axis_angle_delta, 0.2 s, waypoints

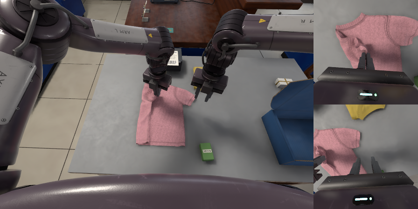R 471 -183 122, 0 0 -100, -38 -92 0, 31. L 538 -4 57, 0 0 -100, -45 -89 0, 3. Base. Head 0 57. Camera 126 -1 606, 54 0 -84, 0 -100 0

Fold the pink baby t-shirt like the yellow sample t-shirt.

right position: 0.0 0.0 0.0
left position: -0.2 -1.0 -1.1; rotation: -0.35 -0.05 -0.94 0.5; gripper: 0.1
base: 0.0 0.0 0.0
head: -0.3 0.0
